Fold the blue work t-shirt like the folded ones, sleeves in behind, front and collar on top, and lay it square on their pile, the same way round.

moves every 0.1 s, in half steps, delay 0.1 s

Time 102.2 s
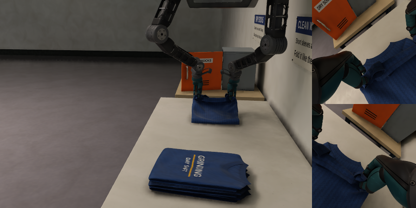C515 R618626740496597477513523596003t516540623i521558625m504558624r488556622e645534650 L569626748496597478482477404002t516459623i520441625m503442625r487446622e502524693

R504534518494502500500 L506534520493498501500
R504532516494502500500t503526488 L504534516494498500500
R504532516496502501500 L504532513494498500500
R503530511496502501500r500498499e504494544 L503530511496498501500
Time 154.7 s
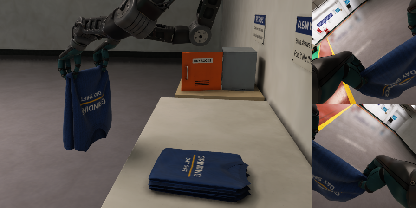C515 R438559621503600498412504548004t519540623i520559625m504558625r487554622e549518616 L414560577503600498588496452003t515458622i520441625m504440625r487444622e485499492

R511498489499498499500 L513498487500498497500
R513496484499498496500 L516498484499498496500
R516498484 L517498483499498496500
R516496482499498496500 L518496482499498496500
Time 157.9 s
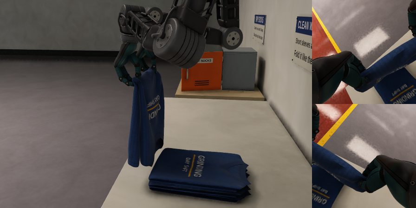C515 R499554576549586486418551524004t519539624i520559625m503557624r487553622e579521604 L485554528549586486582449476003t515459623i521441625m505441625r488444622e514514445

R564500468494494480500 L572500465494496480500
R562500469494494480500 L571500466494494480500
R562498469496494482500t500527487e527494496 L572500468494494480500
R565500469496496482500e525494503 L572500468496496482500
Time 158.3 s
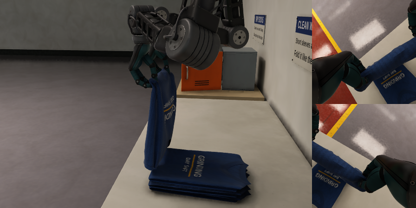C515 R512553570560578485424562519004t519539624i520559625m503557624r487553622e585520602 L499554521560578485576438481003t515459623i521441625m505441625r488444622e522514439

R567500470494496480500e525492509 L572500468496496482500
R567500470494498480500e524492513 L571500469494498480500
R567500470496500482500e511490542 L571500472494500480500t503475488
R569502473496500482500e504488564 L569502473494500480500
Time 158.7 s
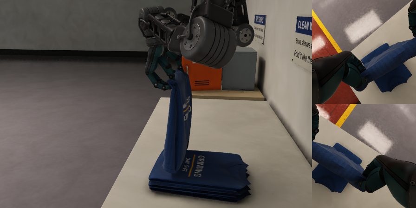C515 R526553563570569484432572515004t519539624i520559625m503557624r487553622e590519603 L515553515570570484568428485003t515459623i521441625m505441625r488444622e530513434

R572500476496500482500e507486555 L569500473496500482500
R569500473496500482500e515486533 L569500473497500483500
R569500473496500484500e524486521 L569500473497500486500
R571500475e535482516 L571500475
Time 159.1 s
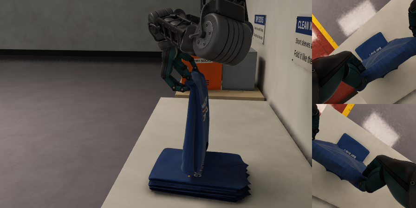C515 R540553558578560483442580513004t519539624i520558625m503557624r487553622e592516613 L529553509578560483558420487003t515459623i521441625m505441625r488444622e536510428

R571500478499500496500 L569500476499500496500
R569500476499500496500 L568500478499500496500
R565500478499500496500 L567500479
R564500479 L565500480500500497500
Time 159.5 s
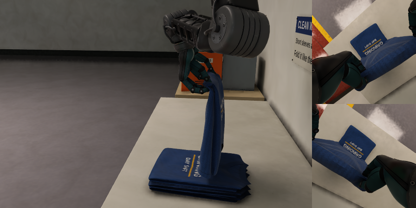C515 R555553553581556482446583512004t519539624i520558625m503557624r487553622e600512616 L544553504581556482554417488003t515459623i521441625m505441625r488444622e543506422

R565500480499500496500 L565500480500500497500
R564500482 L561500482499500496500
R561500482 L561498482
R558500485500500497500 L558500482500500497500
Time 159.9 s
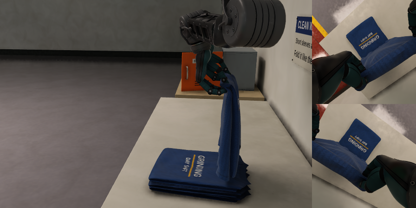C515 R568553549582554482447584512004t519539624i520558625m503557624r487553622e608507618 L557553501582554482553416488003t515459623i521441625m505441625r488444622e549500417

R557500483 L557500483500500497500
R554500486 L554500486
R551500486499500499500 L550500487500500497500
R547500487499500496500 L547500487
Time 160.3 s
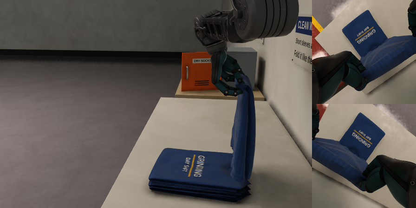C515 R580553546583553482448585512004t519539624i520558625m503557624r487553622e614502620 L569553497583553481552415488003t515459623i521441625m505441625r488444622e553495413

R544500487 L544500487500500497500
R542500489 L542500489
R540500492499500499500 L538500490499500499500
R535500493 L535500493499500499500
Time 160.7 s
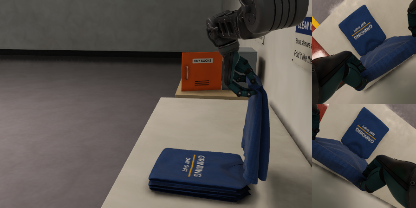C515 R589553543584551481450586511004t519539624i520558625m503557624r487553622e618498621 L578553495584552481550414488003t515459623i521441625m505441625r488444622e555492410

R530500493 L530500493
R527500493 L527500493500500497500
R523500494500502497500 L521502493
R518500496 L518502496
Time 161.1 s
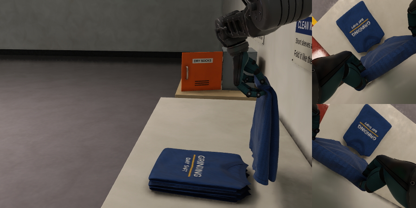C515 R595553542584551481450586511004t519539624i520558625m503557624r487553622e621495622 L584553493584551481549414488003t515459623i521441625m505441625r488444622e558490409

R511500497 L514500497
R508500497
R504500499 L504500499
hold
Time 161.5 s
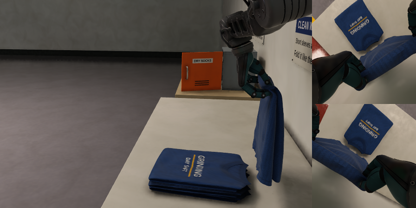C515 R598553541584550481451587511004t519539624i520558625m503557624r487553622e622494623 L588553493584550481549414489003t515459623i521441625m505441625r488444622e559489409

hold
hold
hold
hold
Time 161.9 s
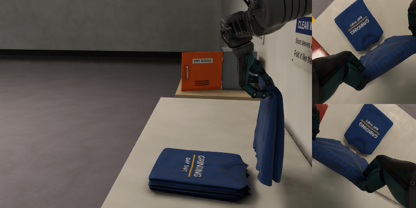C515 R599553541584550481451587511004t519539624i520558625m503557624r487553622e622494623 L588553493584550481549414489003t515459623i521441625m505441625r488444622e559489409

hold
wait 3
R501512501 L499510501
R500524503 L499522501499500499500
R499532501 L499530501
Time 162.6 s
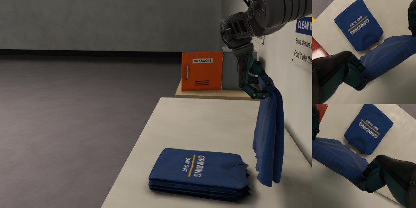C515 R599554541584550481451587511004t519539624i520558625m503557624r487553622e622494623 L588555493584550481549414489003t515459623i521441625m505441625r488444622e559489409

R497530500 L497532500e493512507
R499532499 L497532500e491510506
R496534501 L496534501
R492534503 L492534503
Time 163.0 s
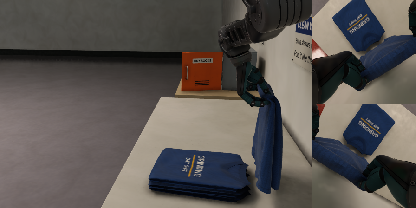C515 R598561541584550481451587511004t519539624i520558625m503557624r487553622e621495622 L587561493585550481548413489003t515459623i521441625m505441625r488444622e558491410

R487534504 L486534503
R482528504 L482528504
R477524506 L477524506
R470520507500498503500 L470520507500500503500
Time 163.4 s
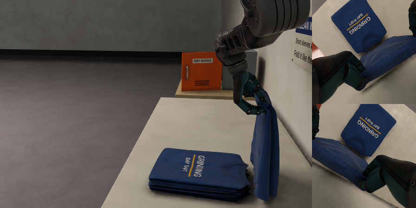C515 R595567542584550481451587511004t519539624i520558625m503557624r487553622e619497621 L584568493585550481548413489003t515459623i521441625m505441625r488444622e557494412

R465518510 L465520507
R463518508500500503500 L463518508500500503500
R462518507 L462518510
R463520508 L463520508501500501500
